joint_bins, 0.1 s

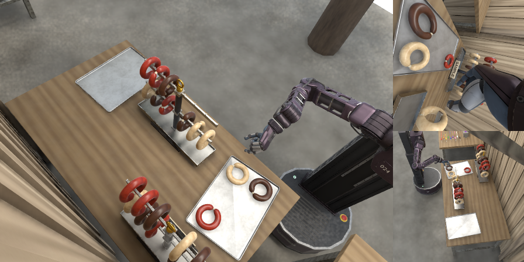R joints -38 61 51 125 55 -58 -49, 398 -473 207, 46 -66 -59, 75 64 -14, 24, tips 12 14 104, 13 64 105, 5 37 63, -8 34 55, -18 33 50. Torso joints 598. Base. Camera 983 -355 1158, -43 -27 -86, -68 72 12

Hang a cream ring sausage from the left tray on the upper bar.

134 128 118 129 122 123 154 74 128 128 128 128 128 128 128 128 128 128 128 128 128 128 128 128 128 128 128
